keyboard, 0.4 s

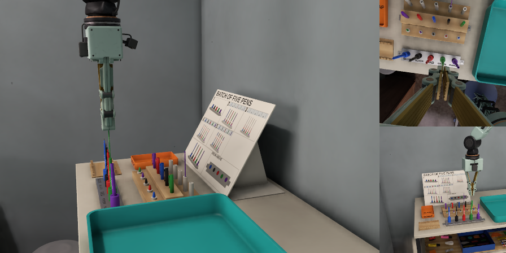R -218 189 948, 0 100 -1, 31 -1 -95, 2. Camera 1223, 0 21 98, 100 1 0

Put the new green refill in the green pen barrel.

> f61 x2
